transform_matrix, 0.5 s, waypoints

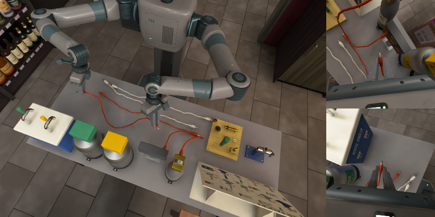R 591 -289 184, 23 -18 -96, -96 -20 -19, 15. L 631 148 180, 26 13 -96, 88 -44 18, 15. Base. Camera 968 269 1081, -43 -11 -90, -33 94 4
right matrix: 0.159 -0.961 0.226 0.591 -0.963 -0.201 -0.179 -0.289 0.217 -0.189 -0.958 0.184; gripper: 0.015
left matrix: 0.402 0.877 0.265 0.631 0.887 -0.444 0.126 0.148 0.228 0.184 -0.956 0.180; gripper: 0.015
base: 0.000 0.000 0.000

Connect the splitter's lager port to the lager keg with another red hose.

right matrix: 0.700 -0.628 0.340 0.636 -0.664 -0.747 -0.015 -0.112 0.264 -0.216 -0.940 0.216; gripper: 0.000
left matrix: 0.786 0.522 0.331 0.643 0.551 -0.835 0.008 0.173 0.281 0.176 -0.944 0.204; gripper: 0.000
